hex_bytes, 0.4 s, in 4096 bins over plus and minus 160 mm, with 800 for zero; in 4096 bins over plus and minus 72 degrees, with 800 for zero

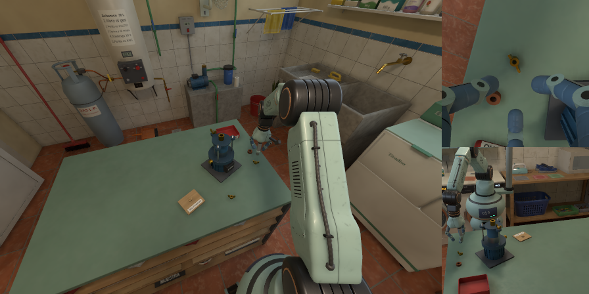R 203 637 608, 0 100 -1, -97 0 -23, 40, tips 0 -28 147, 24 14 146, -24 14 146. Base. Camera 1573, 0 71 70, 100 0 0

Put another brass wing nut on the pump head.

8017D8A978037FF7F8B84800800800800800800800800800800800800
